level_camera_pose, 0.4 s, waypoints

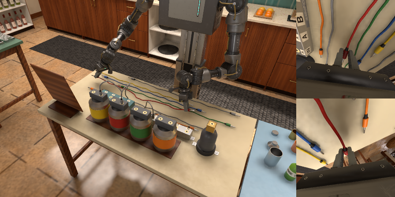R -379 878 1338, -54 84 5, -49 -27 -83, 14. L 240 886 986, 15 96 -22, 43 14 89, 17. Base. Camera 935, 0 63 77, 100 0 0
R405719585446584505451473417014 L560721497515596478543514589017 B500500500

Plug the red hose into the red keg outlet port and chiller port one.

R408710577439577479454445430000 L551715498496596473530527592000
